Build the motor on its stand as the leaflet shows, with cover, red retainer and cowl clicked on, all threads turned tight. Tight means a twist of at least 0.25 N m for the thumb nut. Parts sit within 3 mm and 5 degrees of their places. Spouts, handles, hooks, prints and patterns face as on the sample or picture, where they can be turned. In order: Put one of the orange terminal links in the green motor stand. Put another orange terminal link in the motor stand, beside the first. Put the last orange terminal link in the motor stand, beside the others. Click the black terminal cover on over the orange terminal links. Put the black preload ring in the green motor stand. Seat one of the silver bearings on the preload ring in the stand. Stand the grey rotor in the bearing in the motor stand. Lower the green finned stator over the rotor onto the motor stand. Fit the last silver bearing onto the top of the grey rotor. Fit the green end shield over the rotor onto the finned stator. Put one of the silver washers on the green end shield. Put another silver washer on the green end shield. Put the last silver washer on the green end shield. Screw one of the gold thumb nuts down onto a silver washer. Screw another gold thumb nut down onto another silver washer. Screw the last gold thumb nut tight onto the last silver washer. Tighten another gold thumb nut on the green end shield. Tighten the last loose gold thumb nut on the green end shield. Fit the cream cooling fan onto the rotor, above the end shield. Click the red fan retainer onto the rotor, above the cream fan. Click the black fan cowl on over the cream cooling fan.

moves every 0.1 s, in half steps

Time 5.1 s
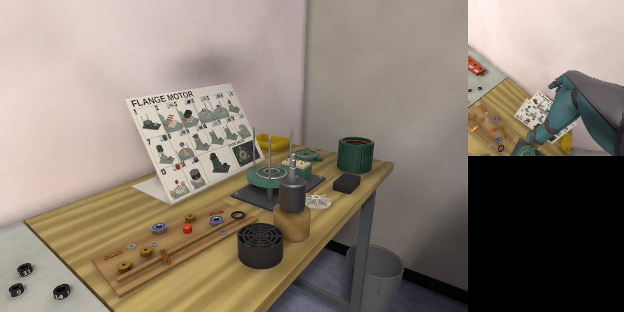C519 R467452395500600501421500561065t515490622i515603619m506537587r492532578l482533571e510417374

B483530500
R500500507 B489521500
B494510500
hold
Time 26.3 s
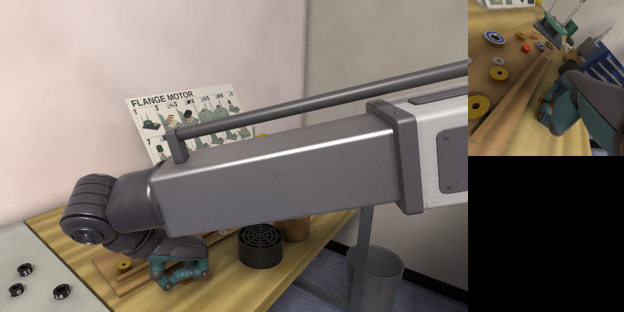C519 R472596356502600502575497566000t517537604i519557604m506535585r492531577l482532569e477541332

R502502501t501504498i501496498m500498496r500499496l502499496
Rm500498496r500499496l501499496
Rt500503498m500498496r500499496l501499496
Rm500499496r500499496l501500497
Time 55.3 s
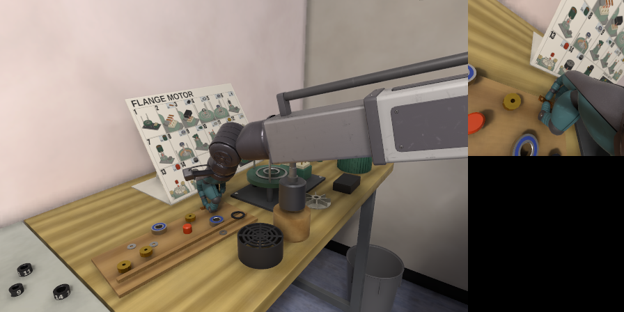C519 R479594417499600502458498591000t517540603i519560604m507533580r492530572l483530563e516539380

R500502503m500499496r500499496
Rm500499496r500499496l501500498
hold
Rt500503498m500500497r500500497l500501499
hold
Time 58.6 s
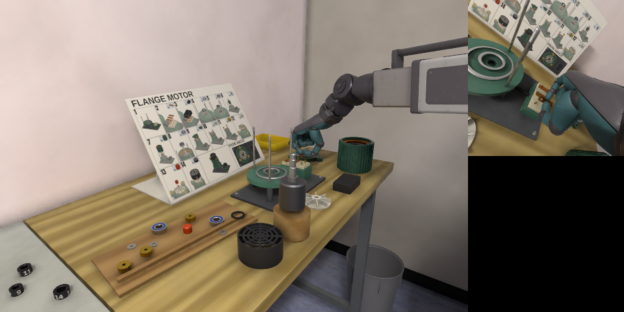C519 R548577458498600501430498571000t517540603i519560604m507533573r492529566l483531558e581524417

hold
hold
hold
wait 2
R497502500
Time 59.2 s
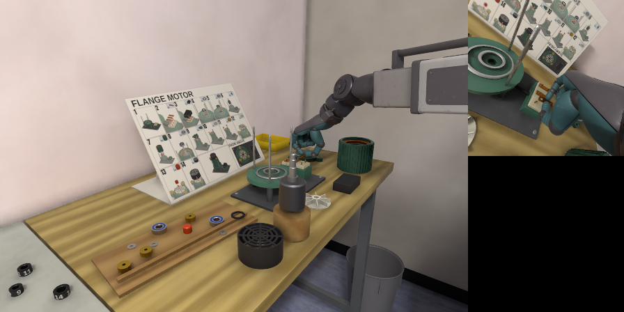C519 R548577458499600501430498571000t517540603i519560604m507533573r492529566l483531558e581524417

hold
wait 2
R498502499
R500504497
R500506497
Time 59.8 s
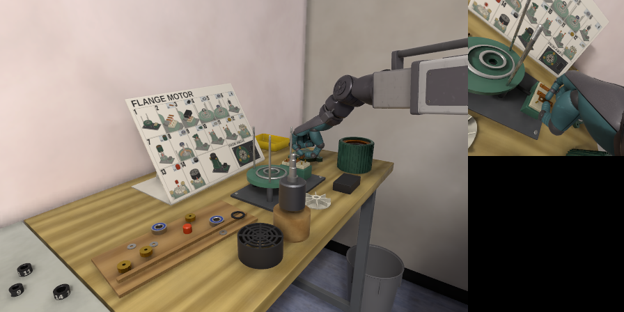C519 R548577457499600501430498571000t517540603i519560604m507533573r492529566l483531558e581524417

R500508500
R499508502
R499510502
R499510502
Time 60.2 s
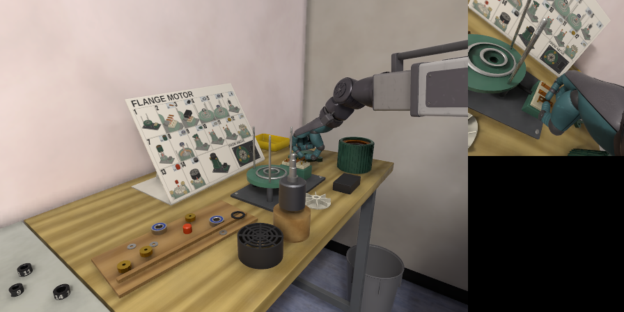C519 R548579457499600501430498571000t517540603i519560604m507533573r492529566l483531558e581526417

R499510502
R500508500t501503498
R500508500
R500510500
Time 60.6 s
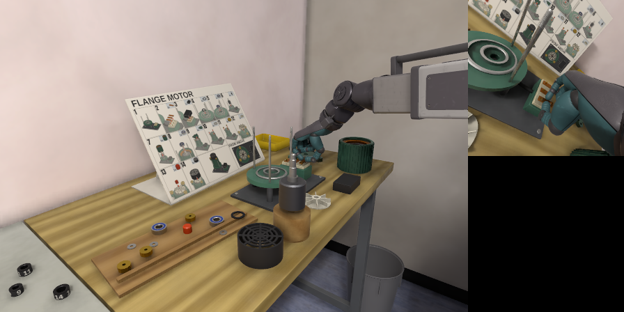C519 R548581457499600501430498571000t518540603i519560604m507533573r492529566l483531558e581527417

R499510502
R497508500
R497508500
R499508502
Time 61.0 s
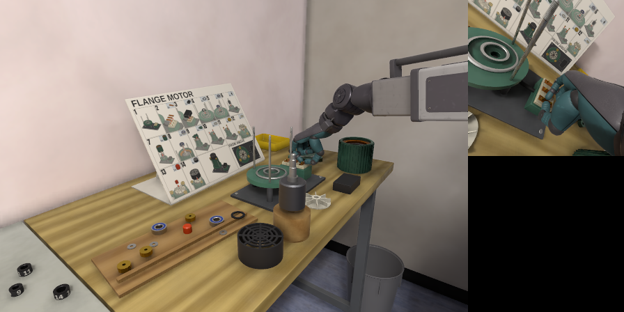C519 R548582457499600501430498571000t518540603i519560604m507533573r492529566l483531558e581529417

R499500502
hold
hold
R500500500
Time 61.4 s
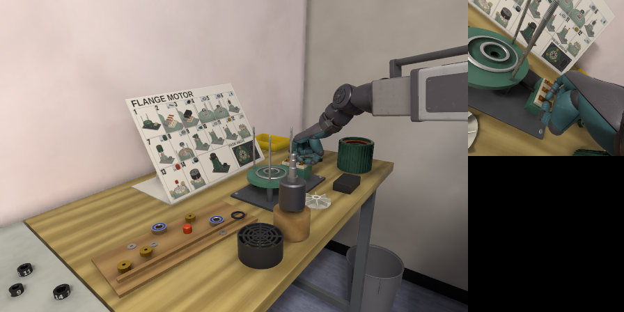C519 R548582457499600501430498571000t518540603i519560604m507533573r492529566l483531558e581529417

hold
hold
Rt501502499i500498499r500500499
Rt500501500i500499500l500500501
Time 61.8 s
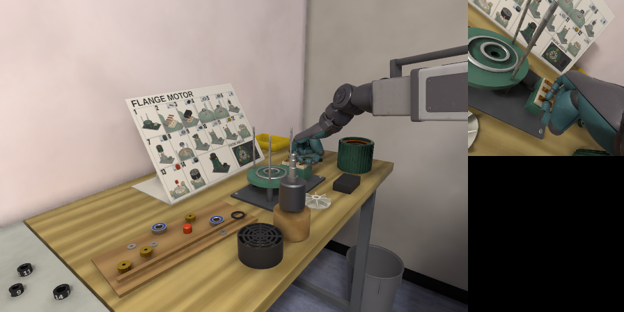C519 R548582457499600501430498571000t518540603i519560604m507533573r492529566l483531558e581528417

Rt500499500i500501500r499500500l499500500
Rr499500500l501500500
Rt500498500i500502500r500500499l501500500
Rt500496501m500501506r500500503l500500502
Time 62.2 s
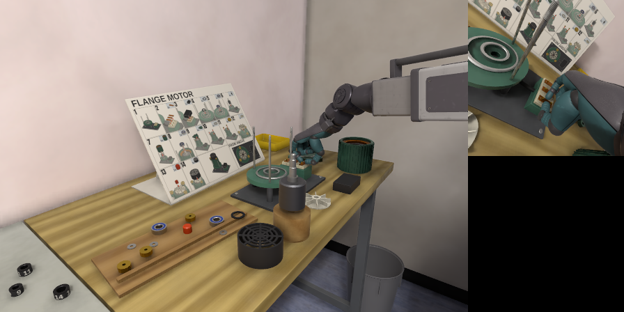C519 R548582457499600501430498571000t518539603i519561604m507533573r492529566l483531558e581528417

Rt500496501m500502510r500500506l500499506
Rt500496501m499502510r500499506l500499507
Rm499502507r500500505l500501507
Ri499500500r500501503l500502505
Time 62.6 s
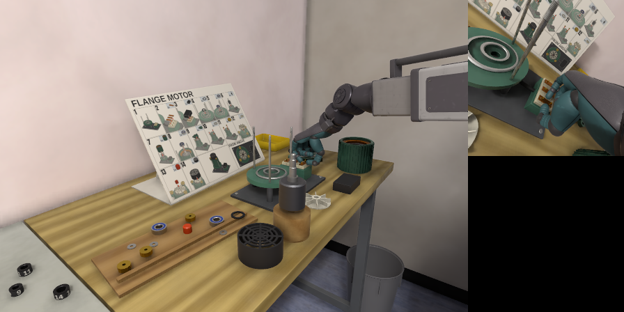C519 R548582457499600501430498571000t518534604i519562604m506535584r492529573l482530565e581528417

Rm500501503r500501503l500502505
Rt499500500r500501502
Rr500501502
Rl500501502
R499494502r500501501
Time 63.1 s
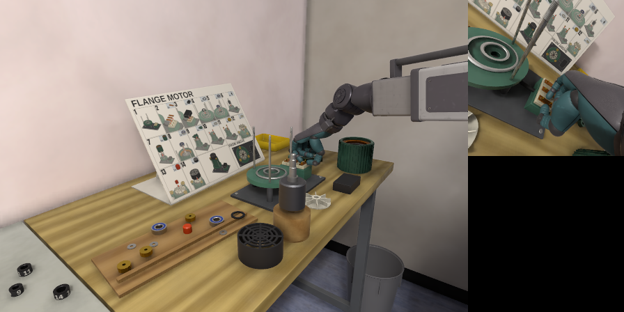C519 R548582457499600501430498571000t517534604i518562604m506536586r492531577l482532570e581528417

R499486502
R499472502
R500462500
R500464500
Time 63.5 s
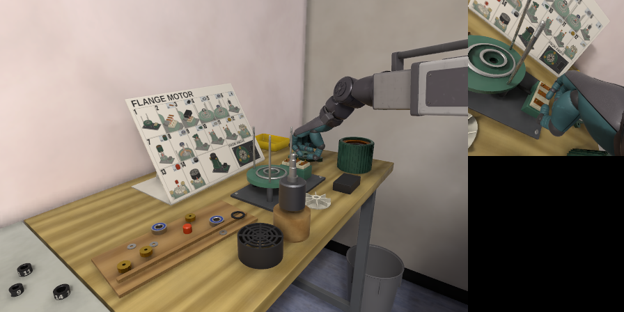C519 R548577457499600501430498571000t517534604i518562604m506536586r492531578l482533570e581524417

R499474502
R497488500
hold
hold
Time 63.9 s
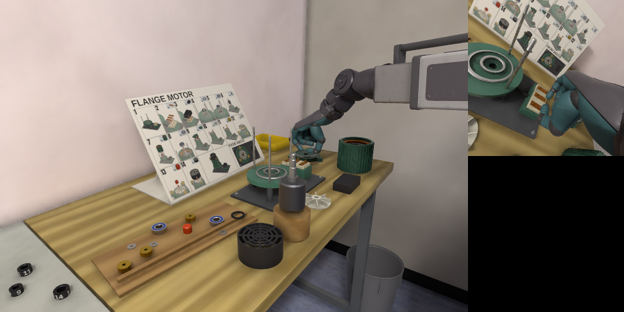C519 R548573457499600501430498571000t517534604i518562604m506536586r492531578l482533570e581521416

R499500502
Rt500498502i500502503m500501502
Rt501491509i498511511m499507512
Rt502480515i499525516m498522528
Rt501467515i502534511m499549533
Rt499469509i506526503m499559522
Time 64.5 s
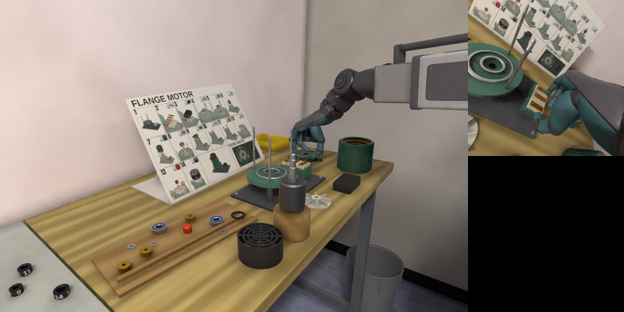C519 R548573457499600501430498571046t519513619i517588621m504560615r492531578l482533570e581521417

Rt497477503i506512499m502540508
Rt497488500i504506499m502523500
Ri502504499
Rt499499500m500501500
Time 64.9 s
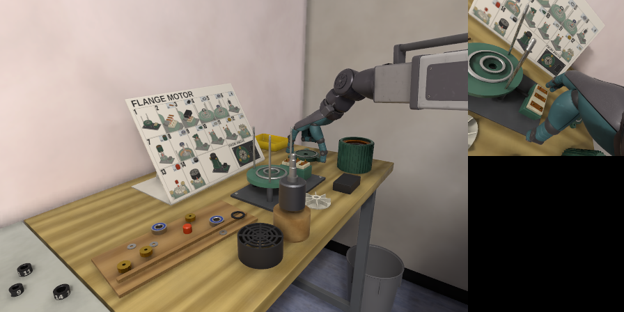C519 R548573457499600501430498571093t516490622i524603619m506604623r492531578l482533570e581521417

R502498501500502500500t499503500i500498501
R504496498500508500500t500505501i500498501m500498500r500500499l501499499
R509492494500516500500t500501500r499500500l501500500
R516488492500526500500t500501500
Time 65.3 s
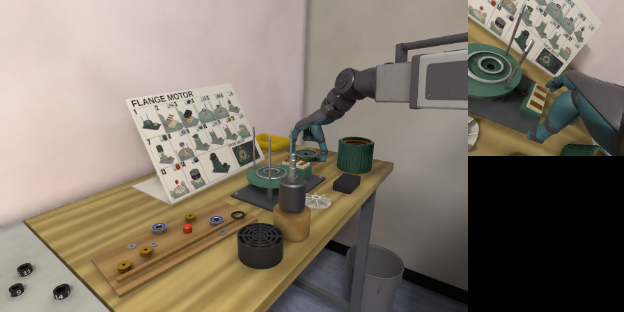C519 R549572456499600501434498575093t515494623i524602620m506602623r492531578l482532570e581520415

R520484490500534500500t500505501i500497501m500497500r500499498l501500499
R524482488498538499500t500500499i500499500m500500499r500500499l500500501
R524484488500538497500t500501500i500499500m500499500l500500501
R522484487500538497500t500498499i500501500m500501500
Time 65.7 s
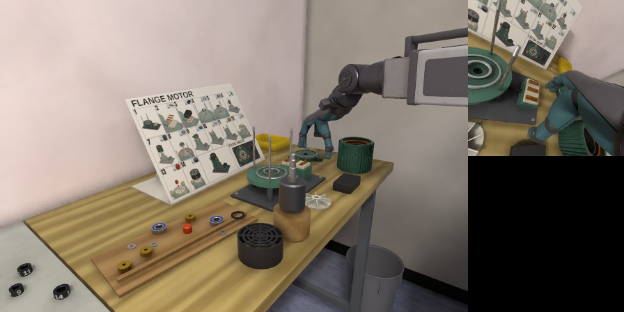C519 R554569454499600501456499590091t515495622i524600620m506601623r491531578l482532570e581517408

R522484487500538500500
R524484488500538500500
R523486490498538499500
R521490488498538499500
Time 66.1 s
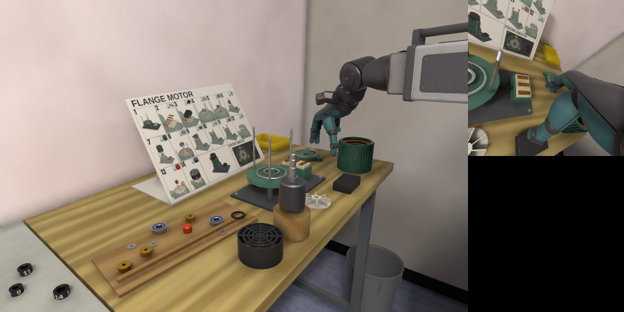C519 R559565451499600501482499598092t515494622i524601620m506601623r491532578l481532570e580514402

R521498488498538499500
R524506488498538499500
R523514490500538497500
R521518488501538498500
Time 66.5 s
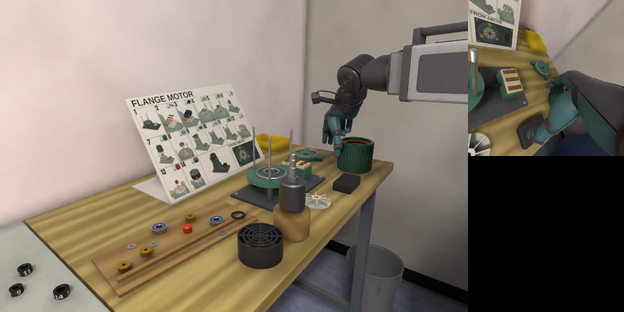C519 R565566449500600501510499599092t515494622i524601620m506601623r491532578l481532570e578515398

R521520488500540500500
R523520490498540499500
R523520490498538499500
R521520488498538499500
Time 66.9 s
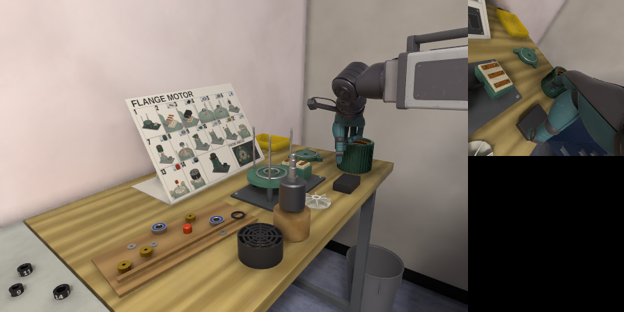C519 R570570446500600501538499592092t515494622i524601620m506601623r491532578l481532570e575518397

R521518488500538500500
R522518491500536500500
R518516493498528499500
R511512496498518499500
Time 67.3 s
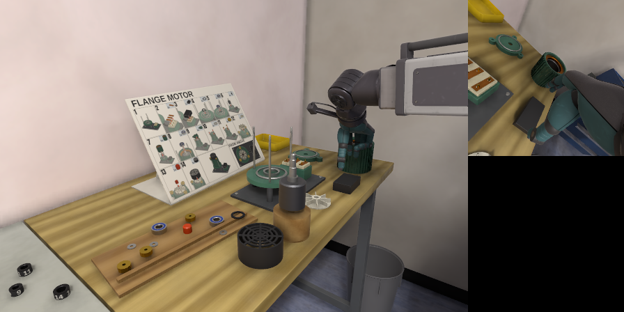C519 R574574444500600501560500580092t515494622i524601620m506601623r491532578l481532570e574521398

R505506496498510499500
hold
hold
R499504502
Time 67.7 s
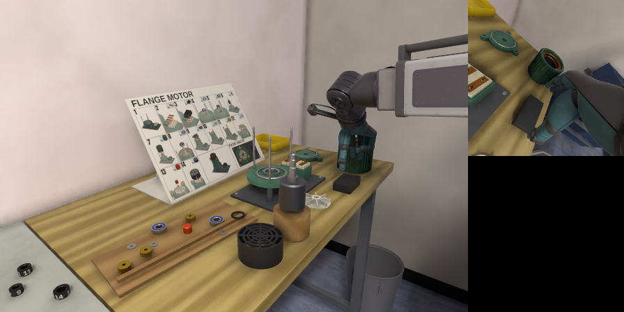C519 R575575443500600500564500577092t515494622i524601620m506601623r491532578l481532570e573521398

R496520499
R494538498
R495556496
R497568498500498500500
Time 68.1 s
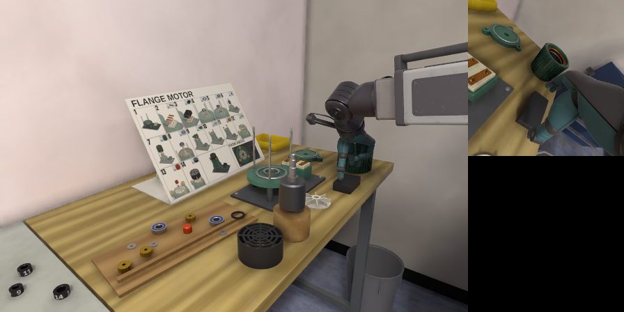C519 R574582443500600500564500577092t515494622i524601620m506601623r491532578l481532570e572527398

R498554499
R497532500
R497512500
hold
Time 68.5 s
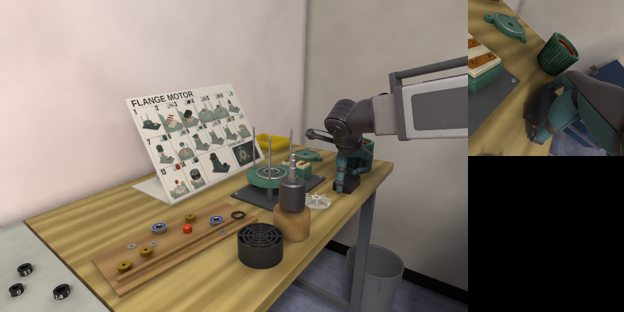C519 R574590442500600500563500578092t515494622i524601620m506601623r491532578l481532570e572534398

hold
Rt500502500i500499500m500499500
Rt500505500i500496501m500495500
Rt500505500i500497501
Rt500505500i500501500m500495500
Rt500505500i500499500m500495500
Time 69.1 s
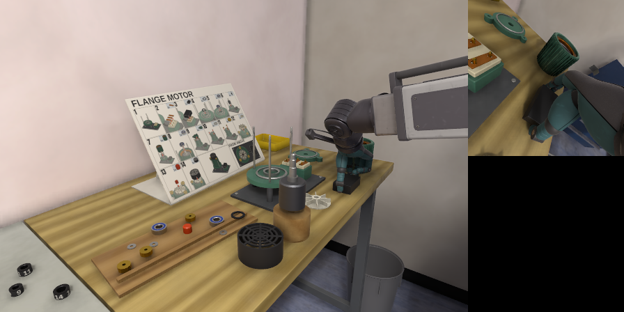C519 R574590442500600500563500578083t515499622i524598621m506596623r491532578l481532570e572534398

Rt500505500i500496501m500495500
Rt500504500i500498501m500495500
Rt499500500i500504499m501500500
Rt500512500i500499500m500495500r500499498l501500499
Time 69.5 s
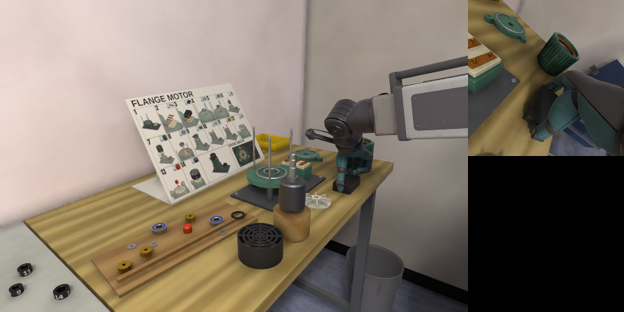C519 R574590442500600500563500578080t515501622i524599621m506594623r491532578l481532570e572534398

Rt501524499i499492502m500489500r500499496l502499496
Rt502532497i499487503m499483499r500499496
Rm500482498r500499496l502499496
Rt502531496i500487502m500480498r500499496l502500496
